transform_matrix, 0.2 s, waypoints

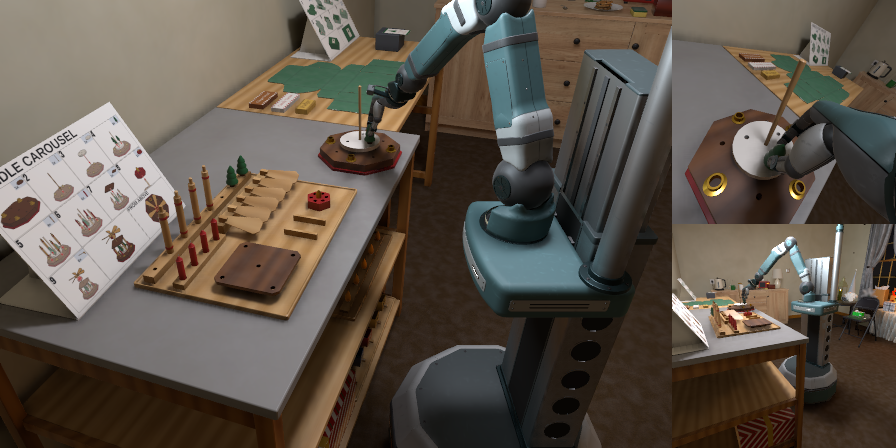R 338 -478 857, 32 -1 -95, 9 -100 4, 8, tips 15 29 124, 15 61 126, 7 44 65. Base. Camera 423 937 1486, 1 -83 -56, -100 -1 -1
matrix: 0.942 0.086 0.324 0.338 0.093 -0.996 -0.007 -0.478 0.322 0.037 -0.946 0.857; gripper: 0.008; thumb: 0.015 0.029 0.124; index: 0.015 0.061 0.126; middle: 0.007 0.044 0.065
base: 0.000 0.000 0.000

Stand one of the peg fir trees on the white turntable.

matrix: 0.942 0.086 0.325 0.338 0.093 -0.996 -0.007 -0.478 0.322 0.037 -0.946 0.859; gripper: 0.013; thumb: 0.015 0.025 0.124; index: 0.015 0.066 0.126; middle: 0.007 0.044 0.064
